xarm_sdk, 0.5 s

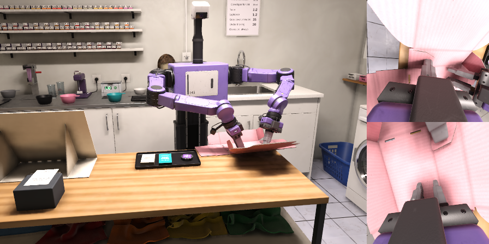R 535 60 879, 5 42 -91, 99 -10 0, 28. L 587 162 898, 27 -40 -88, -16 -92 37, 0. Base. Camera 1702 -527 1384, -93 24 -28, 26 97 -1
right.set_servo_cartesian([535.2, 59.6, 879.5, 179.8, -25.1, 84.2])
right.set_gripper_position(253)
left.set_servo_cartesian([587.3, 161.6, 898.4, 157.2, -18.0, -2.2])
left.set_gripper_position(0)
base.move(0.0, 0.0, 0.0)

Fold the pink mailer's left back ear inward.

right.set_servo_cartesian([536.0, 61.0, 871.1, 179.9, -25.0, 84.2])
left.set_servo_cartesian([569.3, 206.9, 920.2, 157.0, -18.1, -2.2])
